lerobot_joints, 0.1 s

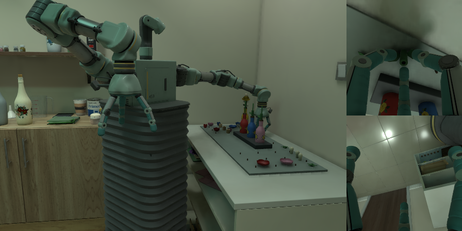R joints -17 125 11 111 -85 85 90, 388 -426 280, 0 0 -100, 0 100 0, 142, tips 0 -82 147, 71 41 147, -71 41 147. L joints 78 84 -103 56 -100 82 -40, 315 737 46, 0 0 -100, 97 25 0, 30, tips 0 23 147, 20 -12 146, -20 -12 146. Torso joints 333. Base. Camera 973 -897 451, -64 74 -19, 76 65 1
{"right_j1.pos": -16.9, "right_j2.pos": 124.7, "right_j3.pos": 10.9, "right_j4.pos": 110.5, "right_j5.pos": -85.3, "right_j6.pos": 84.7, "right_j7.pos": 89.7, "right_grip.pos": 100, "right_thumb_x.pos": 0.0, "right_thumb_y.pos": -81.8, "right_thumb_z.pos": 146.7, "right_index_x.pos": 70.7, "right_index_y.pos": 40.8, "right_index_z.pos": 146.7, "right_middle_x.pos": -70.7, "right_middle_y.pos": 40.8, "right_middle_z.pos": 146.7, "left_j1.pos": 78.4, "left_j2.pos": 84.3, "left_j3.pos": -103.3, "left_j4.pos": 55.9, "left_j5.pos": -99.7, "left_j6.pos": 81.6, "left_j7.pos": -39.9, "left_grip.pos": 21, "left_thumb_x.pos": 0.0, "left_thumb_y.pos": 23.1, "left_thumb_z.pos": 146.8, "left_index_x.pos": 19.6, "left_index_y.pos": -11.6, "left_index_z.pos": 146.4, "left_middle_x.pos": -20.0, "left_middle_y.pos": -11.7, "left_middle_z.pos": 146.4, "t1.pos": 333.1, "forward.pos": 0.0, "left.pos": 0.0, "turn_left.pos": 0.0}

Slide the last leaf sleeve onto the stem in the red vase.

{"right_j1.pos": -16.9, "right_j2.pos": 124.7, "right_j3.pos": 10.9, "right_j4.pos": 110.5, "right_j5.pos": -85.3, "right_j6.pos": 84.7, "right_j7.pos": 89.7, "right_grip.pos": 100, "right_thumb_x.pos": 0.0, "right_thumb_y.pos": -81.8, "right_thumb_z.pos": 146.7, "right_index_x.pos": 70.7, "right_index_y.pos": 40.8, "right_index_z.pos": 146.8, "right_middle_x.pos": -70.7, "right_middle_y.pos": 40.8, "right_middle_z.pos": 146.8, "left_j1.pos": 78.2, "left_j2.pos": 84.4, "left_j3.pos": -103.3, "left_j4.pos": 56.1, "left_j5.pos": -99.5, "left_j6.pos": 81.2, "left_j7.pos": -39.6, "left_grip.pos": 21, "left_thumb_x.pos": 0.0, "left_thumb_y.pos": 23.2, "left_thumb_z.pos": 146.8, "left_index_x.pos": 19.5, "left_index_y.pos": -11.6, "left_index_z.pos": 147.2, "left_middle_x.pos": -19.9, "left_middle_y.pos": -11.7, "left_middle_z.pos": 147.2, "t1.pos": 333.1, "forward.pos": 0.0, "left.pos": -0.1, "turn_left.pos": 0.0}
